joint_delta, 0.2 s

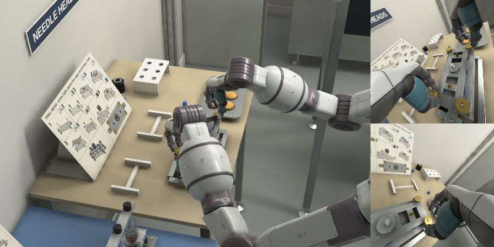R joints 42 28 -25 108 5 -107 60, 706 -271 160, 1 0 -100, 76 -65 1, 39, tips 22 28 153, 34 88 154, 9 87 154. L joints 56 17 -45 92 36 -77 13, 747 -42 134, 0 0 -100, -83 56 0, 17, tips 23 -39 153, 34 -77 154, 8 -77 154. Torso joints 554. Base. Camera 117 1130 1349, 35 -68 -64, -90 -44 -3

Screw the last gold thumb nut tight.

R524537455498543506546499t501500500i500500500m500500500 L502500499497505503491485t489475490i498512496m501509496 B500500500
